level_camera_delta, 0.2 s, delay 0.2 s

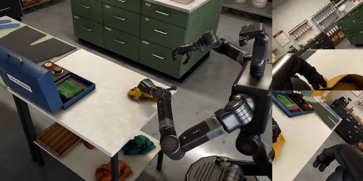R 285 840 1381, -19 98 7, -91 -20 36, 45, tips 15 17 124, 24 77 125, 6 77 125, -10 40 66, -21 39 59. L 78 995 1296, -30 82 48, 44 57 -70, 3, tips 15 -36 125, 24 -52 126, 6 -55 126, -10 -40 66, -22 -39 60. Base. Camera 1044, 2 61 79, 100 -3 0

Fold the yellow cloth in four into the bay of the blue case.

R500500500500500500500t500501500i500499500m500499500r500500499l500499500 L499498497500500500497t501489498i499508497m500509498r500500500l500500500 B500500500
